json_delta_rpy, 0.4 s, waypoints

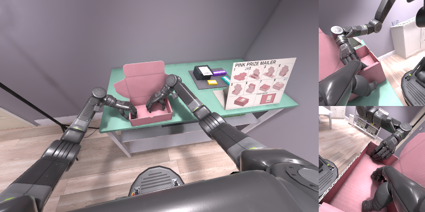R 493 -70 820, -16 2 -99, 1 100 2, 71, tips 15 4 124, 21 90 126, 4 91 125, -12 91 121, -28 92 108. L 450 94 826, -33 -23 -92, 4 96 -26, 3, tips 19 -39 123, 22 -58 125, 4 -56 124, -12 -58 121, -27 -57 109. Base. Head -10 50. Camera 82 -13 1390, 61 -11 -79, -17 -98 1

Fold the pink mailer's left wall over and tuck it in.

{"right": {"position": {"x": 9.5, "y": -1.3, "z": -12.5}, "rotation": {"roll": -0.5, "pitch": 0.0, "yaw": 0.2}, "thumb": {"thumb_x": -0.2, "thumb_y": 1.0, "thumb_z": 0.2}, "index": {"index_x": 0.0, "index_y": -0.6, "index_z": 0.0}, "middle": {"middle_x": 0.6, "middle_y": -1.9, "middle_z": 0.9}, "ring": {"ring_x": 0.0, "ring_y": 0.3, "ring_z": 0.0}, "little": {"little_x": 0.0, "little_y": 0.0, "little_z": 0.1}}, "left": {"position": {"x": 10.1, "y": 2.2, "z": 3.6}, "rotation": {"roll": 0.1, "pitch": 1.3, "yaw": 0.1}, "grip": 0.00, "thumb": {"thumb_x": -0.3, "thumb_y": -4.8, "thumb_z": -2.0}, "index": {"index_x": -0.3, "index_y": 2.9, "index_z": -1.0}, "middle": {"middle_x": 0.2, "middle_y": 0.8, "middle_z": -0.8}, "ring": {"ring_x": 0.0, "ring_y": 0.4, "ring_z": 0.0}, "little": {"little_x": -0.2, "little_y": 0.9, "little_z": -0.1}}, "base": {"forward": 0.0, "left": 0.2, "turn_left": 0.0}}
